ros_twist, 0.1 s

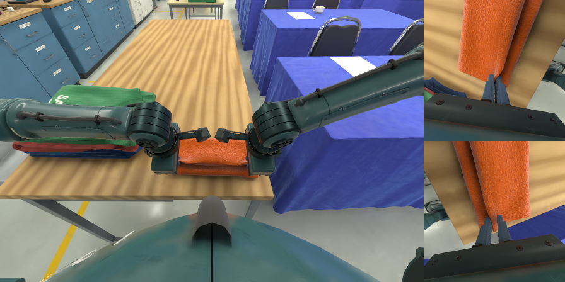R 380 -106 838, 32 -2 -95, 95 1 32, 14. L 386 102 837, 33 0 -94, -94 1 -33, 4. Base. Head 0 48. Camera 108 0 1226, 67 0 -74, 0 -100 0

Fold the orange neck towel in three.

right_twist: {linear: {x: -0.015, y: 0.004, z: -0.002}, angular: {x: 0.00, y: 0.05, z: -0.01}}
right_gripper: {position: 0.021}
left_twist: {linear: {x: -0.014, y: 0.001, z: 0.000}, angular: {x: -0.02, y: 0.06, z: 0.00}}
left_gripper: {position: 0.021}
cmd_vel: {linear: {x: 0.000, y: 0.000}, angular: {z: 0.00}}
head: {pan: 0.00, tilt: 0.00}
